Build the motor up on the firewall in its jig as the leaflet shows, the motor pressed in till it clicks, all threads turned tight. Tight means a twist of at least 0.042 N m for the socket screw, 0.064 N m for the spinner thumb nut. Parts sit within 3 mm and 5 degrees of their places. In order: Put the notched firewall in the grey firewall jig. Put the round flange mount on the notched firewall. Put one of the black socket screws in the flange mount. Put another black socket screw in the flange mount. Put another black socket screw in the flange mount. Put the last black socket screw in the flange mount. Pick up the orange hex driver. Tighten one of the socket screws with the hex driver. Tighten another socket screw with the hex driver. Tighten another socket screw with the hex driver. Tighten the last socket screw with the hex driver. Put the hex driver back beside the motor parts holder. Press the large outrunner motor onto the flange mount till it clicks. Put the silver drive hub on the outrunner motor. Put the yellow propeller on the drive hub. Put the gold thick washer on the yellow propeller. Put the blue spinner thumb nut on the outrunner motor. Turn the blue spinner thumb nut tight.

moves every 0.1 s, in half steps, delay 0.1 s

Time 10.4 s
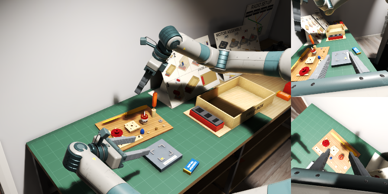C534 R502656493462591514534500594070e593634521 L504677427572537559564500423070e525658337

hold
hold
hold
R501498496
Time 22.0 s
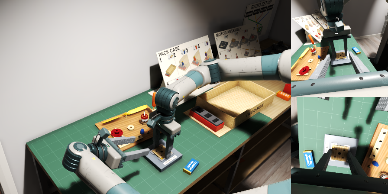C534 R526704446501600501435500576058e581640508 L504677427571537559564500423070e524658336

hold
R501500498
R501500498500500500510
R501500498500500500509
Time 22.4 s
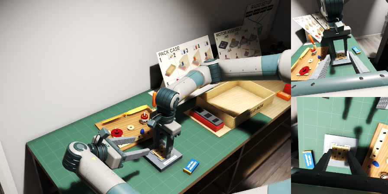C534 R526704446500600501435500576066e582641508 L504677427571537559564500423070e524658336

hold
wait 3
R503494499
R501490498
R501482498
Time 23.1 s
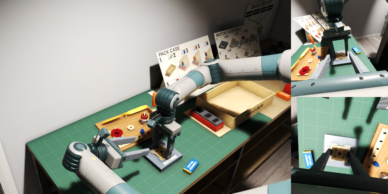C534 R526704446501600501435500576067e582641508 L504677427571537559564500423070e524658336

R501474498
R501462498
R496456502499502502494
R473462516494508508500
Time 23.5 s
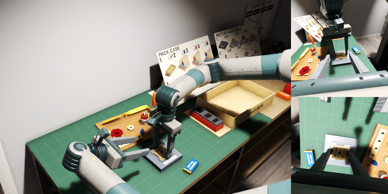C534 R526700446500600501435500576065e581638509 L504677427571537559564500423070e524658336

R444474530487514516494
R414484546482520524500
R395490557478522529494
R385490565477524531500
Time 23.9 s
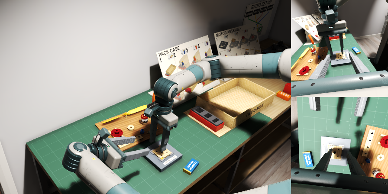C534 R517696450493600495440500580049e584637512 L504677427571537559564500423070e524658336

R378490568479524532494
R376490571481524533500
R374488570482524534500
R375488573482524534500
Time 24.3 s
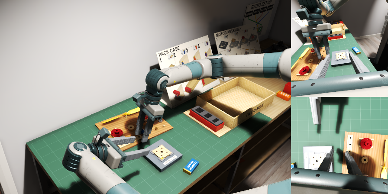C534 R499695461476596486451500587043e587638515 L504677427571537559564500423070e524658336

R378488572484524535500
R393488564486524536500
R412490550486522536497
R443500532490518527500
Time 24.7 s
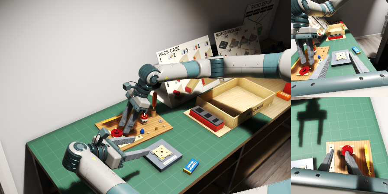C534 R481694471458589482462501592043e589640515 L504677427571537559564500423070e525658336

R470510516
R489516505
R497514501
R499508497501500503500
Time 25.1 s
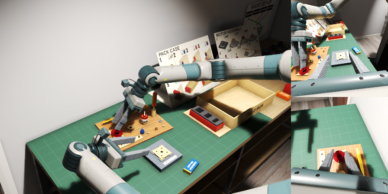C534 R475695475449584482467501595040e591642514 L504677427571537559564500423070e525658336

R501504498
hold
hold
hold
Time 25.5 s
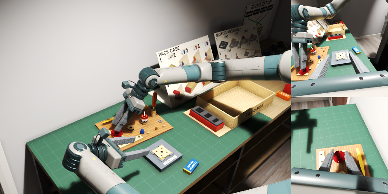C534 R475696475448584482467500594040e591643514 L504677427571537559564500423070e525658336

R500510500
R498522499
R498530499
R498528499
R500522500
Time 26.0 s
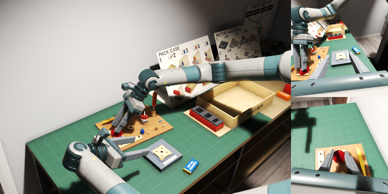C534 R475700475448584482467500594040e591645513 L504677427571537559564500423070e525658336

R501516498
R501512498
hold
hold
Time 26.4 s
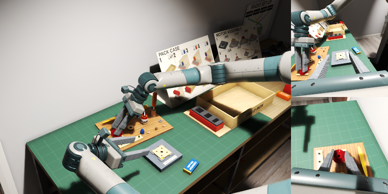C534 R475702475448584482467500594040e591646513 L504677427571537559564500423070e525658336

hold
R503498499500500500495
hold
R503498499500500500495
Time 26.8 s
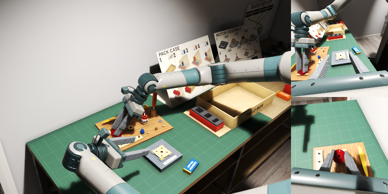C534 R475703475448584482467500594035e591646513 L504677427571537559564500423070e525658336

hold
R501498498500500500495
hold
R501498498500500500495
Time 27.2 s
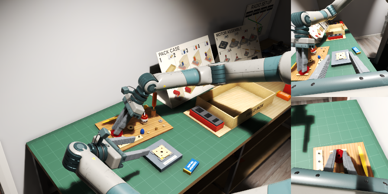C534 R475703475448584482467501594025e591646513 L504677427571537559564500423070e525658336

hold
R501496498502500501495
hold
hold
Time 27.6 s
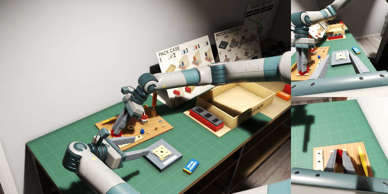C534 R475703475448584482467500594021e591646513 L504677427571537559564500423070e525658336

R502494497500500500500
R502490497
R501482498
R503474499
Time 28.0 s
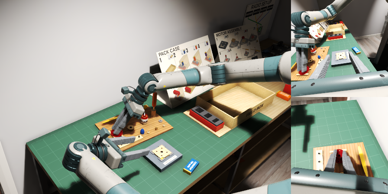C534 R475702475448584482467500594021e591645513 L504677427571537559564500423070e525658336

R503462499
R503456499
R501462498
hold
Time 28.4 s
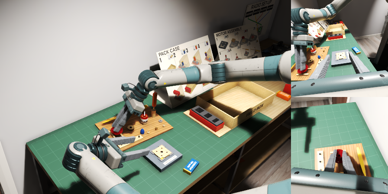C534 R475697475448584482467500594021e591643514 L504677427571537559564500423070e525658336

hold
hold
hold
R509480497500506500500
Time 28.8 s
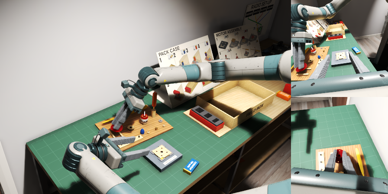C534 R475695475448584482467500594021e590643514 L504677427571537559564500423070e525658336

R520460492500512500500
R540438479500516500500
R563428467500518500500
R589430453500518500500
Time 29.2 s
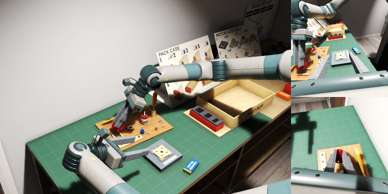C534 R479688473447584485474500597021e593641517 L504677427571537559564500423070e525658336

R607440444500520500500
R619456437499520497500
R625470434499520497500
R628484434499518497500
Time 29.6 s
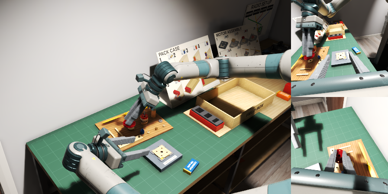C534 R493681465446583490483500599021e598642520 L504677427571537559564500423070e524658336

R629496432498518499500
R629506432500518500500e523534494
R629516432500520500500e519540486
R621528436501520498500
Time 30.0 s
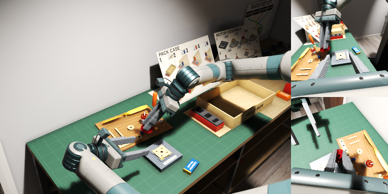C534 R512680455445583496493500600021e603647520 L504677427571537559564500423070e524658336

R610538443499520497500
R588548455499518497500
R563552467498518499500
R539548480
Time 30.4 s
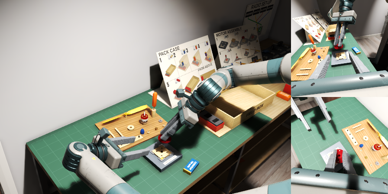C534 R529687446445584502504501600021e606655515 L504677427571537559564500423070e524658336

R521542490500508500500
R511530495
R505520496
hold
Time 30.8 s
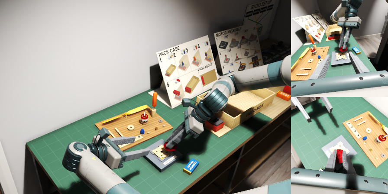C534 R531693445446584503507501600021e608659513 L504677427571537559564500423070e524658336

hold
hold
hold
R481506499
R463514502
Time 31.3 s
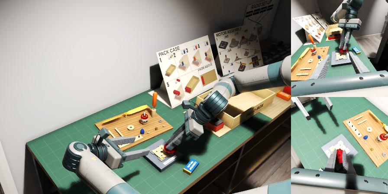C534 R531694445446584503507501600021e609660513 L504677427571537559564500423070e524658336

R455518503
R460518502
R472514503
R483512501
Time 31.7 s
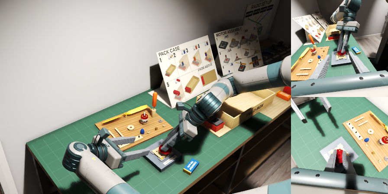C534 R525697446446584503508501600021e607660512 L504677427571537559564500423070e524658336

hold
R498506499
R499506497
R501506498
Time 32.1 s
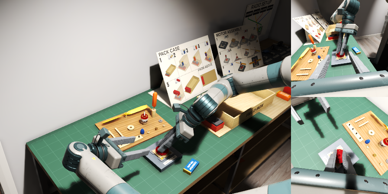C534 R523698446446584503507501600021e607660512 L504677427571537559564500423070e524658336

R501506498
hold
R502504501
hold
